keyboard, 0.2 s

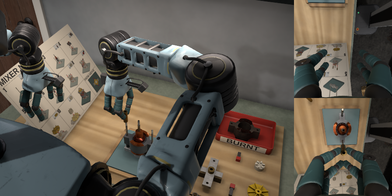R -91 586 647, -2 100 -4, -40 -5 -92, 7, tips 18 -10 131, 19 13 131, -19 6 130, -19 -5 130. L -314 565 654, 1 100 0, -39 1 -92, 74, tips 18 45 131, 19 -45 131, -19 -45 131, -19 45 131. Base. Camera 780, -1 64 77, 100 1 0

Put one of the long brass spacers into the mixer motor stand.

R> f5 x7
